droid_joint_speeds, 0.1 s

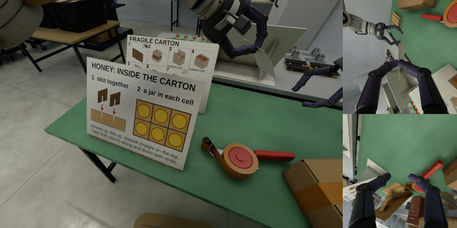R joints 125 37 -124 55 -72 50 -92, 528 -347 200, 17 43 -88, -87 -35 -34, 40, tips 0 -29 146, 0 28 147. L joints 120 6 -82 75 -50 13 109, 480 -125 355, 30 -76 -57, -21 53 -82, 0, tips 0 3 144, 0 -7 145. Torso joints 376. Base. Camera 116 11 485, 68 11 -72, 16 -99 0

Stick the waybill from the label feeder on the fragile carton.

[0.01, 0.04, 0.00, 0.02, 0.00, 0.00, -0.02, 0.68, 0.000, 0.000, 0.000, 0.000, 0.000, 0.000, 0.02, -0.04, 0.00, -0.02, -0.01, -0.01, 0.02, 1.00, 0.000, 0.000, 0.000, 0.000, 0.000, 0.000, 0.000, -0.015, -0.037, -0.03]
